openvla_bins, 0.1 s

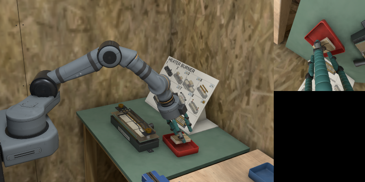R 210 195 1468, 40 75 52, -82 55 -15, 63. Base. Camera 826, 3 -92 -40

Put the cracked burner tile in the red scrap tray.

129 131 129 128 128 128 121 128 128 128
